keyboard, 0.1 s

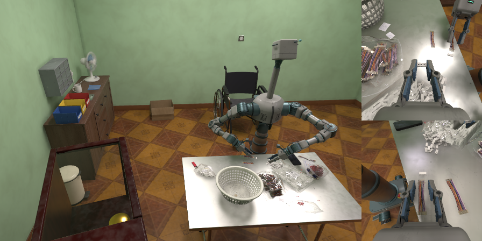R 607 1351 1684, 79 57 -22, -27 0 -96, 30. L 722 1293 1537, -76 64 10, 11 -1 99, 21. Base. Camera 1343, 0 52 86, 100 0 0

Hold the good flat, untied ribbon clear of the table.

R> f1 L> x21
